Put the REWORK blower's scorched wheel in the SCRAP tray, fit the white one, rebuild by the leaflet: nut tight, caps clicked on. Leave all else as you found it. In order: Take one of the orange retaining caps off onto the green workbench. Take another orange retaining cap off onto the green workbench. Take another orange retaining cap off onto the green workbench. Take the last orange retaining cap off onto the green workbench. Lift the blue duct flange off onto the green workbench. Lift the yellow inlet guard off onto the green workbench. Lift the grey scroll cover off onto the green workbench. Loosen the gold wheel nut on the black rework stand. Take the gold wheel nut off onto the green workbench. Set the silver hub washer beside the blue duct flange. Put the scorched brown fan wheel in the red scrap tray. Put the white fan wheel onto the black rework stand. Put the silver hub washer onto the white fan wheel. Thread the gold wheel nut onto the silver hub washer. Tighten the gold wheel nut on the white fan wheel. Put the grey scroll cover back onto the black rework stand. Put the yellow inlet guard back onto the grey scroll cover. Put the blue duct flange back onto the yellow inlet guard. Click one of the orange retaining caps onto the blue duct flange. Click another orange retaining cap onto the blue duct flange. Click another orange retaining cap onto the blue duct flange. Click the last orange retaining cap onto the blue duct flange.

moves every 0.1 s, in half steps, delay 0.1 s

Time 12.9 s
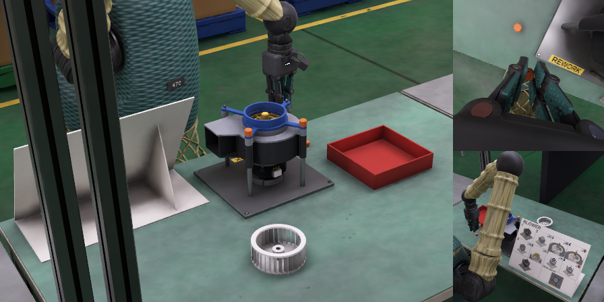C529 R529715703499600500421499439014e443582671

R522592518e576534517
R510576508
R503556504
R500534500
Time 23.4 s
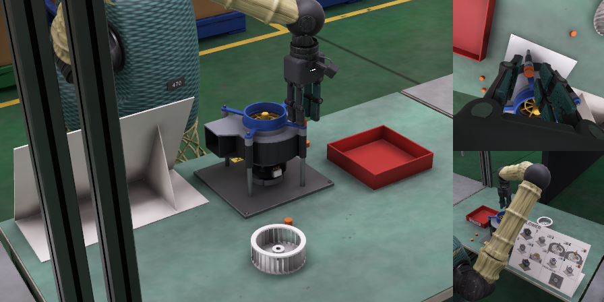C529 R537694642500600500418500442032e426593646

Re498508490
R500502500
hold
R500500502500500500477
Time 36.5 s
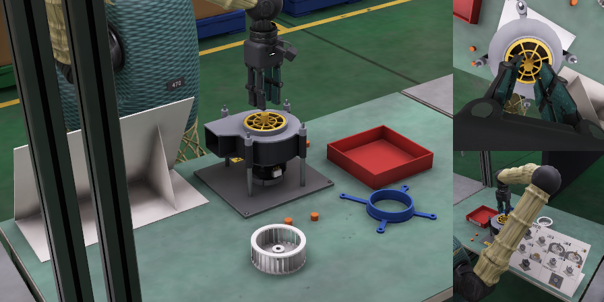C529 R515687653500600500423500436033e404586648

R500536500
R500544500e512512488
R500536500e510510488
R500522500e505506495
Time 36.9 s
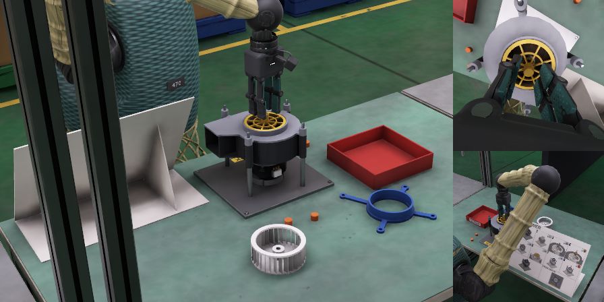C529 R515695653499600500423500436033e407588646

Re502502498
hold
hold
R500500500500500500475
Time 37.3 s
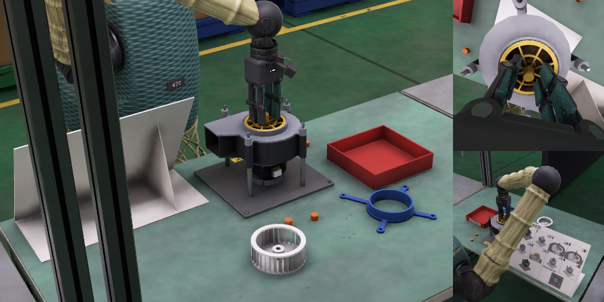C529 R515697653500600500423500436033e407589646

hold
hold
hold
hold
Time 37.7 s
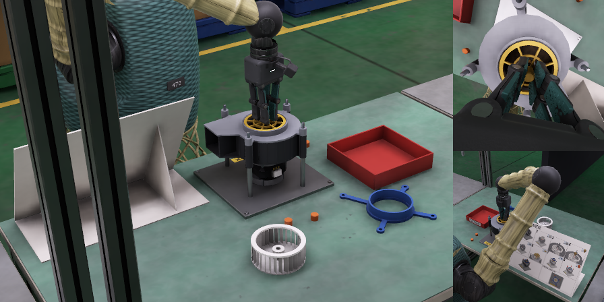C529 R515697653500600500423500436014e407589646

hold
R500488502
R502472500
R506456491
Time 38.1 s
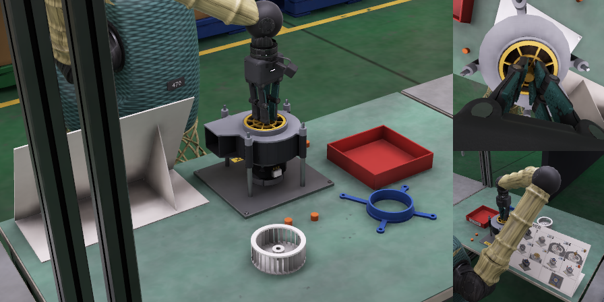C529 R515695653500600500423500436013e406588646

R516452477
R530466452e510512488
R546486427500498500500e528526477
R554504413e542532472
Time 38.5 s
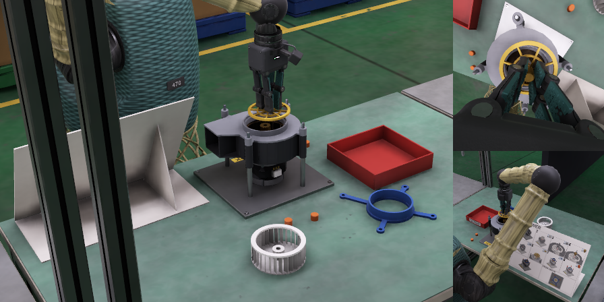C529 R520686646500600501423500436013e409590644

R555516411e550536471
R556524413e552540472
R554530413498498498500e554542474
R554534415e554544474
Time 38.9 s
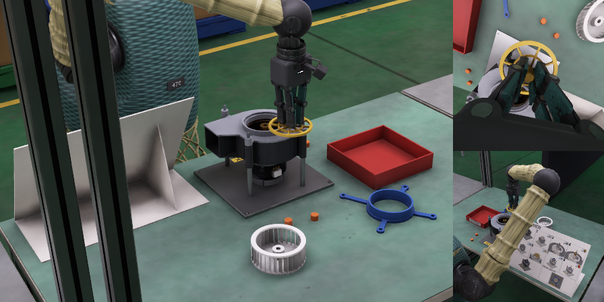C529 R532690626499600501424500435013e420599638

R552540418498498498500e556548474
R551548420e556554474
R549556422e557556476
R544564429498498498500e555558476
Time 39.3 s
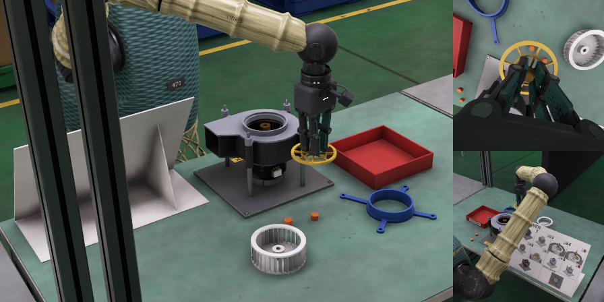C529 R543699608499600501424500435013e433611632

R541572436e551560479
R535582445498498498500e547564479
R529592456e543564480
R521598468e535558481
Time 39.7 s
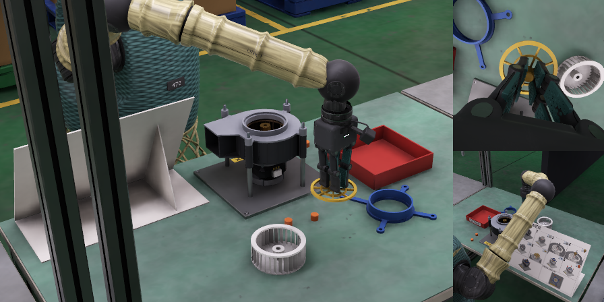C529 R550713596499600501425500434013e441621629

R515594479498498498500e527552483
R507578493e518540487
R502558500
R500536502
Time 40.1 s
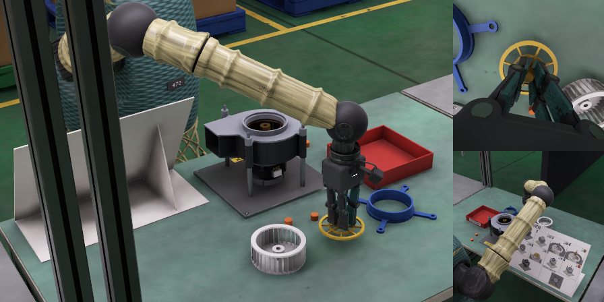C529 R554734590500600500426500433013e448634625

R500522502500498500519
hold
R500504500500500500500
hold
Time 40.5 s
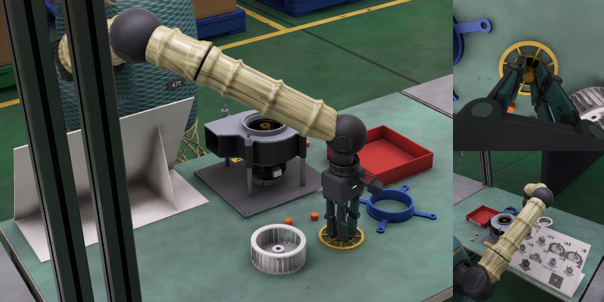C529 R554738590500600500426500432033e448635624

R500498502
hold
hold
hold
R500486500
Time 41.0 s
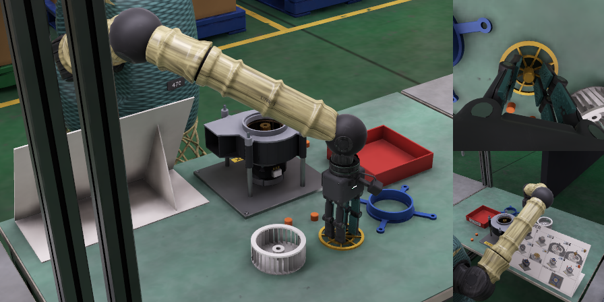C529 R554738591500600500426500433033e448635624

R500468500
R499438504
R496416509500500500507e479462510
R484404525e466448512
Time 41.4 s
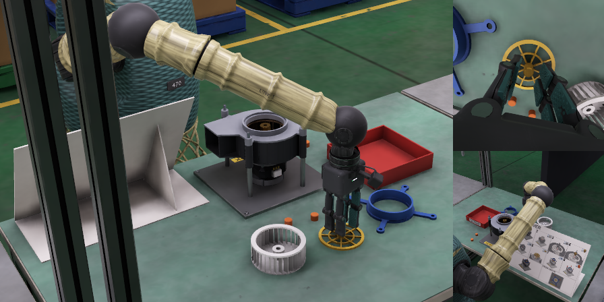C529 R554729591500600500426500433033e446629626

R473408543500498500500e458436518
R464416559e451432521
R458426571e445434520
R453436578500498502500e443438522
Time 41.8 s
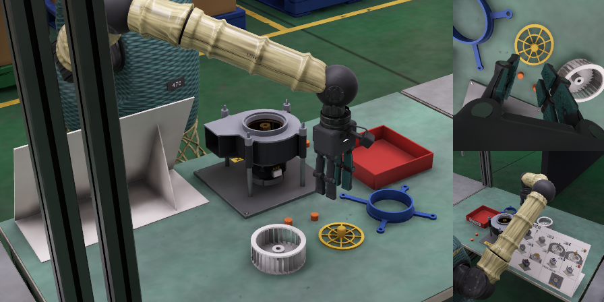C529 R547710601501600499427500432040e435615630

R450444582e443440522
R448452586502498502500e443444524
R447456589e444448526
R445460589e444452526
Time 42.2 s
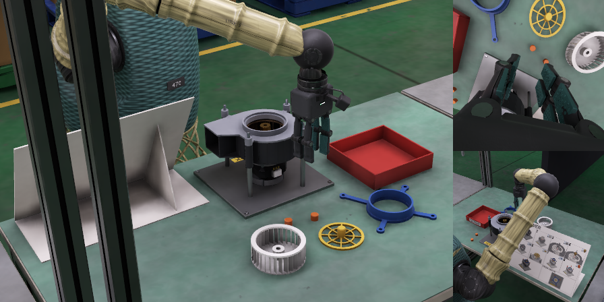C529 R538699617500600499428500431040e425605634

R445462591502498502500e444456526
R444466593e446458528
R443474591e450462529
R446484587502498502500e456468526
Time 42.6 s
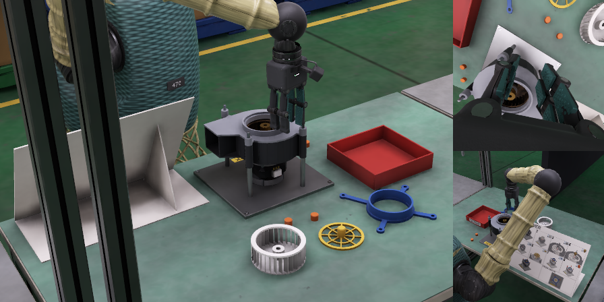C529 R524690639500600499428500430040e410592642

R455496577e465476520
R471510552e481488509
R485520527e496500501
R496518511
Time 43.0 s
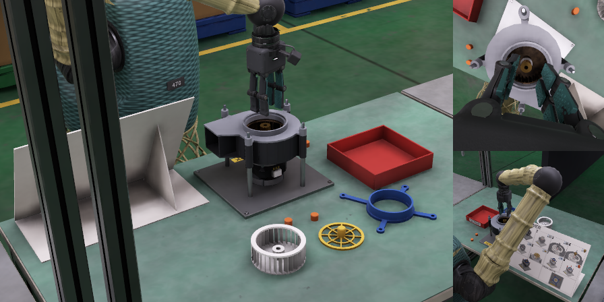C529 R516690652500600500429500429040e405589645

hold
R500500502500498500500
hold
R500502500
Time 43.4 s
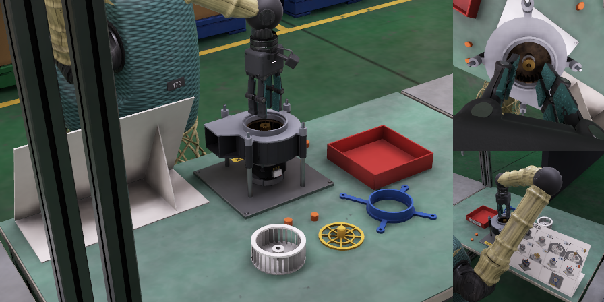C529 R516692653500600500430500429040e405589645

R500510500
R498520500
R498532500
R500538500
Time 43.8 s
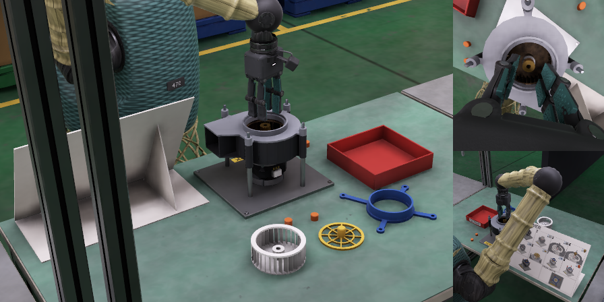C529 R515695653500600500430500429040e407590645

R500532500e512510490
R500520500500500500525
R500508500
hold
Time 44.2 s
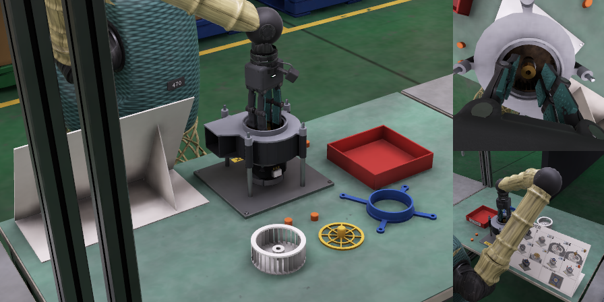C529 R515701653500600500430500429043e408591643

hold
hold
hold
hold
R500486502
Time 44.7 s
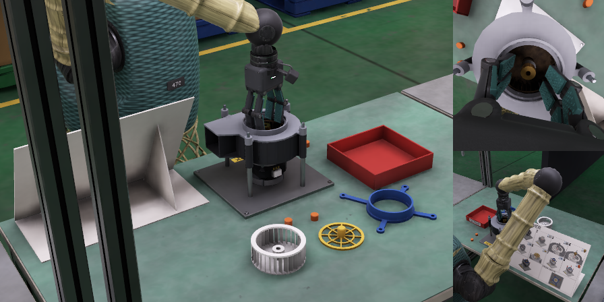C529 R515701653500600500430500429061e408591643

R500472502
R500456502
R500444500500502500500e481490509
R501432494500508500500e478486514
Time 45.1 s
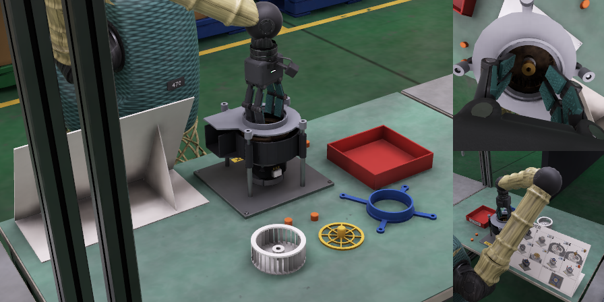C529 R515694653500600500430500429061e405589645

R501426484500516500500e481482520
R503432461500522500500e484488513
R506446434500524500500e490498502
R504472410500524502500e498508490
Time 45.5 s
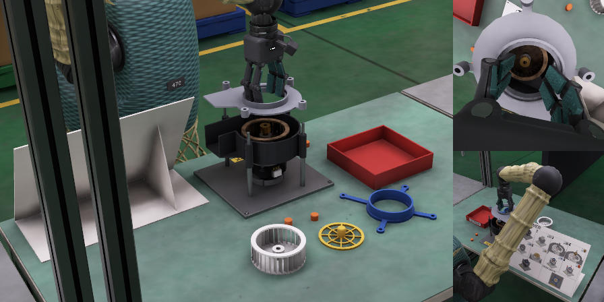C529 R516679647500600500421500439061e401586648

R500496398500522502500e503516481
R497516395498522500500e504522475
R494528396498524500500
R490534398498524500500
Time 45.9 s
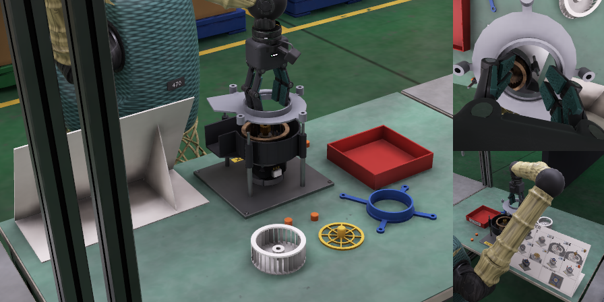C529 R516679628500600501413500451061e402590644

R486536401498524500500
R480538402498524498500e499528472
R476540403498524498500e496532468
R473542403498522500500e499532470
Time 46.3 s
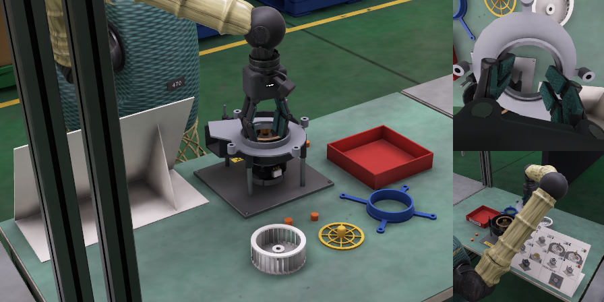C529 R512687603500600501404500470061e403597636

R471542406498522500500e501532471
R470542410498524500500e499530474
R466546411500524500500e497532474
R460548412500524500500e495532472
